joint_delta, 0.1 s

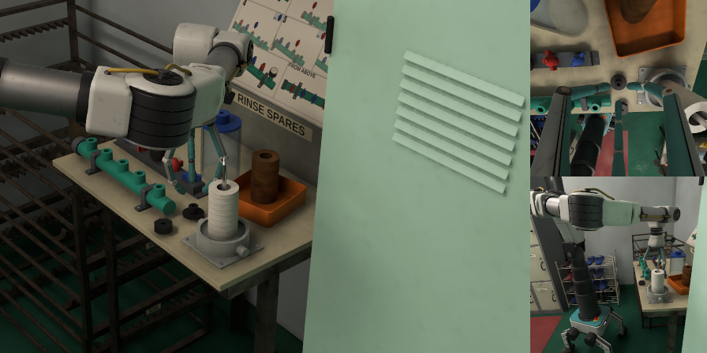R joints 83 28 -92 84 -97 84 -20, 548 -46 75, -1 0 -100, -23 -97 0, 37, tips 0 -25 200, 21 13 200, -21 12 200. Torso joints 360. Base. Camera 63 -1421 951, 36 78 -50, 92 -40 5

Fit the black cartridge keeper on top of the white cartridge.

R492500496499492490500501t500500500i501501500m499501500 B500500500
